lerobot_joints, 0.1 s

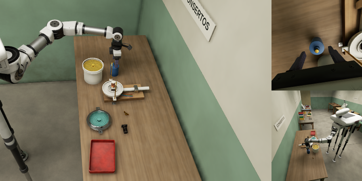R joints -36 99 95 70 80 88 -12, 868 10 114, 0 1 -100, -37 -93 -1, 76. Torso joints 609. Base. Camera 182 -1041 1200, 45 52 -73, 83 -54 13
{"j1.pos": -35.8, "j2.pos": 98.7, "j3.pos": 95.0, "j4.pos": 70.3, "j5.pos": 80.4, "j6.pos": 88.4, "j7.pos": -12.5, "grip.pos": 69, "t1.pos": 609.3, "forward.pos": 0.0, "left.pos": 0.0, "turn_left.pos": 0.0}

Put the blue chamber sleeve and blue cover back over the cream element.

{"j1.pos": -36.0, "j2.pos": 96.9, "j3.pos": 96.2, "j4.pos": 71.0, "j5.pos": 81.7, "j6.pos": 86.5, "j7.pos": -12.9, "grip.pos": 69, "t1.pos": 609.3, "forward.pos": 0.1, "left.pos": 0.1, "turn_left.pos": 0.0}
